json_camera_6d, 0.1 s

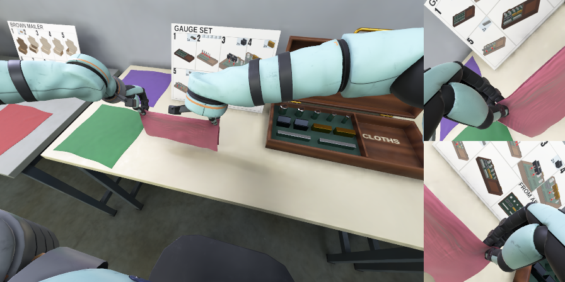R 6 -59 502, 3 60 80, 21 -79 58, 0, tips 7 36 102, 17 44 104, 3 50 105. L -218 -95 536, 3 60 80, -20 79 -58, 0, tips 14 -35 103, 18 -46 105, 4 -43 104. Base. Head 14 46. Camera 514, -3 -60 -80
{"right": {"position": [0.006, -0.059, 0.502], "rotation": [-0.978, -0.149, 0.145, 0.206, -0.789, 0.578], "gripper": 0.000, "thumb": [0.007, 0.036, 0.102], "index": [0.017, 0.044, 0.104], "middle": [0.003, 0.050, 0.105]}, "left": {"position": [-0.218, -0.095, 0.536], "rotation": [0.979, 0.143, -0.147, -0.202, 0.788, -0.582], "gripper": 0.000, "thumb": [0.014, -0.035, 0.103], "index": [0.018, -0.046, 0.105], "middle": [0.004, -0.043, 0.104]}, "base": [0.000, 0.000, 0.000], "head": [0.250, 0.800]}

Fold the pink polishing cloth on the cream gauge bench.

{"right": {"position": [0.020, -0.071, 0.496], "rotation": [-0.978, -0.149, 0.147, 0.207, -0.789, 0.579], "gripper": 0.000, "thumb": [0.016, 0.062, 0.088], "index": [0.016, 0.029, 0.095], "middle": [0.004, 0.037, 0.099]}, "left": {"position": [-0.204, -0.108, 0.531], "rotation": [0.978, 0.146, -0.149, -0.207, 0.787, -0.582], "gripper": 0.000, "thumb": [0.017, -0.063, 0.087], "index": [0.016, -0.025, 0.094], "middle": [0.004, -0.036, 0.100]}, "base": [0.000, 0.000, 0.000], "head": [0.249, 0.800]}
